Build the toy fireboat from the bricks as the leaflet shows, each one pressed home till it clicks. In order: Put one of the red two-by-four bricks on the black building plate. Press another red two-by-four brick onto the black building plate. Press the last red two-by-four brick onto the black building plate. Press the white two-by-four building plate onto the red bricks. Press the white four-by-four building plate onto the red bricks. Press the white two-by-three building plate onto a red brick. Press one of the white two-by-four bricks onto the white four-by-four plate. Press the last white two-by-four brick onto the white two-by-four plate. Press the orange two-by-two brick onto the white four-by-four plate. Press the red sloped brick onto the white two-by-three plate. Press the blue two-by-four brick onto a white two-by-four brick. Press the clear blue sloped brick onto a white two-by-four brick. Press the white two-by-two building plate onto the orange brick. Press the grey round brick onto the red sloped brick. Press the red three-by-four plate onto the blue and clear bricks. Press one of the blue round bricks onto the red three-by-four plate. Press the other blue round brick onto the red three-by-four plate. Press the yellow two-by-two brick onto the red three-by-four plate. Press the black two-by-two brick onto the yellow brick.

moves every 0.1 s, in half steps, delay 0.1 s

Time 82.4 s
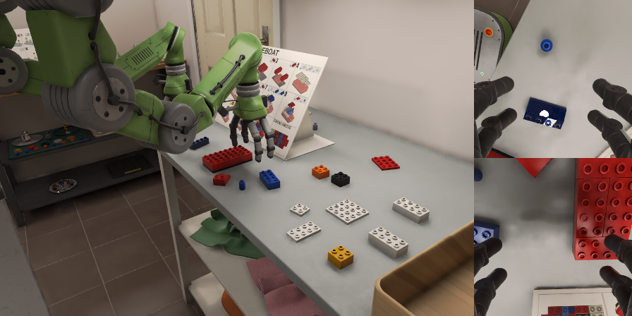C526 R505604474501600501450500587099t518442647i518558647m482557647r482442647e462562414 L452600526500600499547501588078t519547646i518453647m482453646r482547647e396555476

R523500401t500505500i500489500m500489500r500511500
R523500401t500507500i500489497m500489495r500511498
R523500401t500508500i500489493m500488491r500511493
R523502401t500508499i500488486m500488485r500512487
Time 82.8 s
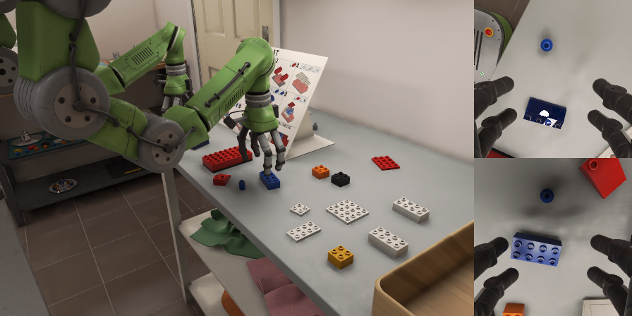C526 R510604452501600501450499587078t518449647i518544646m482542644r482456646e458564401 L452600526500600499547501588078t519547646i518453647m482453646r482547647e396555477

R523502403t500508496i500489486m500489488r500511486
R523500401t500509492i500492490m500497493r500509490
R523500401t500509489i500497496m500497497r500503495
R523502401t500512487i500498499m500498499r500502498
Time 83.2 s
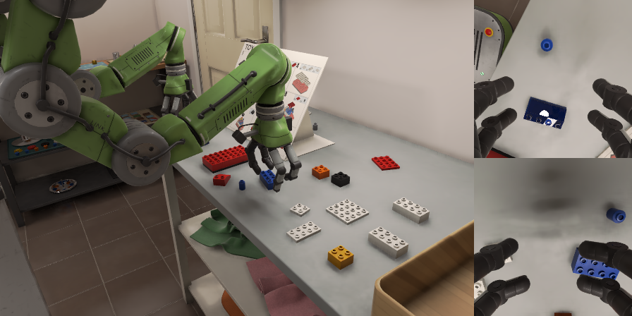C526 R515605431500600501450499587053t518461641i518530631m482531631r482470631e453564392 L452600526500600499547501588078t519547646i518453647m482453646r482547647e396555477

R523502401t500510496i500493498m500492498r500504498
R523500403t500498502i500499500m500499500r500501500
R522500407t500498499
R519502416t500500496
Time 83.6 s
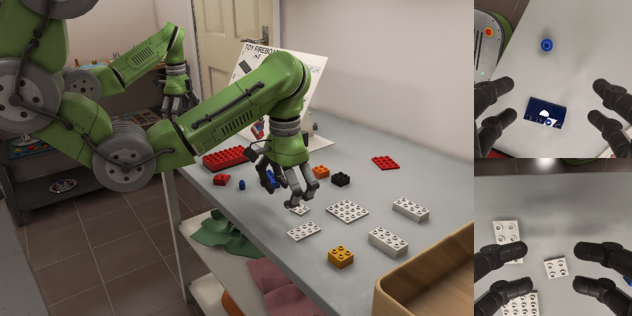C526 R520605410500600501450499587043t518467636i518527630m482527630r482472630e449564388 L452600526500600499547501588078t519547646i518453647m482453646r482547647e396555477

R514502435t500504495
R509500454t500504499i500493498m500493498r500507498
R504500475t500500499i500501500m500501500r500499500
Rt500501500m500501501
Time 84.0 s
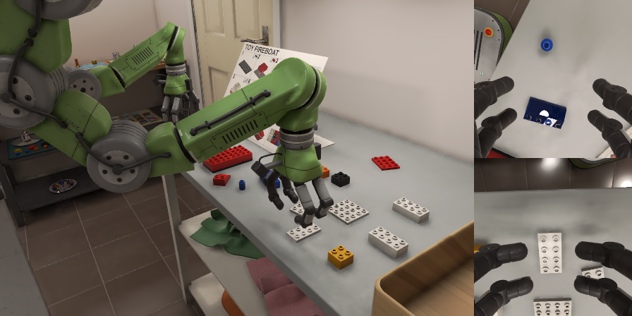C526 R523605397500600501450499587039t518471631i518526630m482526630r482474630e449563386 L452600526500600500547500588078t519547646i518453647m482453646r482547647e396555477

R500498500i500504501
hold
Rm500501500
hold
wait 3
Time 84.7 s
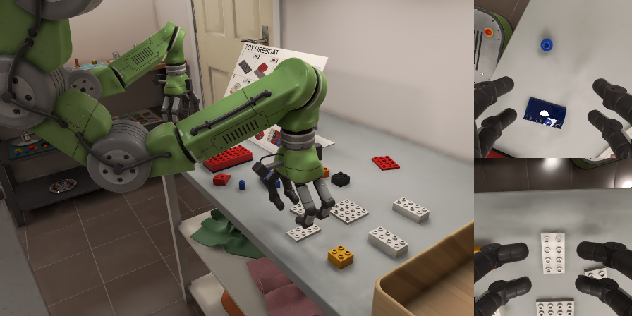C526 R523605397500600500450500587042t518471631i518529630m482529631r482471630e449563386 L452600526500600500547500588078t519547646i518453647m482453646r482547647e396555477

R503510504500498500500
R509522505
R507536503
R502546502500500500500
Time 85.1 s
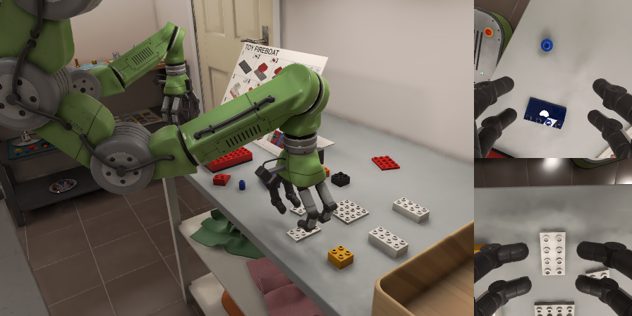C526 R524609398500600500449500586042t518471631i518529630m482529631r482471630e450564386 L452600526500600500547500588078t519547646i518453647m482453646r482547647e396555477

R498544500
R496536499
R498522498
R498510498t500503500i500497500m500497500r500502500
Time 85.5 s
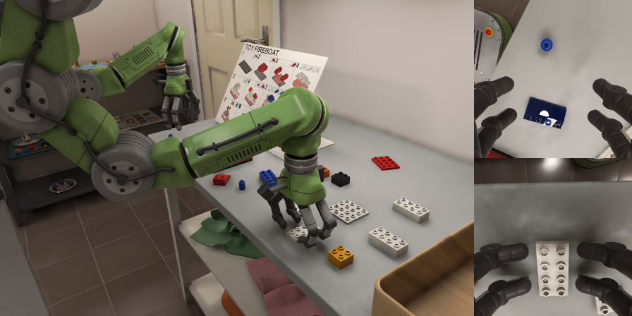C526 R524618398500600500449500586042t518471631i518529630m482529631r482471630e450568386 L452600526500600500547500588078t519547646i518453647m482453646r482547647e396555477

R498504500t500505500i500495500m500495500r500505500
R498504500t500505500m500495500
Ri500495500m500495500r500505500
R498502498t500502500i500495500m500495500r500505500
